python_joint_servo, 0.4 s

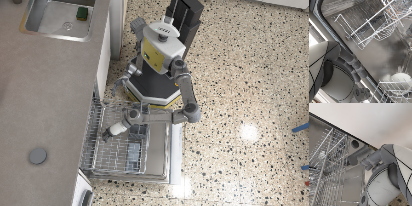R joints -21 9 -50 129 -38 -42 136, 420 3 38, 55 83 -10, 74 -54 -40, 104, tips 9 -10 133, 25 112 135, 6 113 135, -11 113 131. L joints 97 78 -110 111 14 -37 104, 752 288 275, 50 -4 -87, -86 8 -50, 21, tips 15 -32 134, 25 -69 136, 7 -69 136, -11 -69 131. Torso joints 202. Camera 978 668 1769, -37 -22 -90, -74 66 14
right.servo_j([-0.358, 0.164, -0.868, 2.244, -0.664, -0.727, 2.366])
right.gripper.move(0.104)
right.move_thumb(0.009, -0.010, 0.133)
right.move_index(0.025, 0.112, 0.135)
right.move_middle(0.006, 0.113, 0.135)
right.move_ring(-0.011, 0.113, 0.131)
left.servo_j([1.694, 1.357, -1.913, 1.943, 0.242, -0.651, 1.821])
left.gripper.move(0.021)
left.move_thumb(0.015, -0.032, 0.134)
left.move_index(0.025, -0.069, 0.136)
left.move_middle(0.007, -0.069, 0.136)
left.move_ring(-0.011, -0.069, 0.131)
torso.move(0.202)

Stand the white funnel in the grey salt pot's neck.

finish()
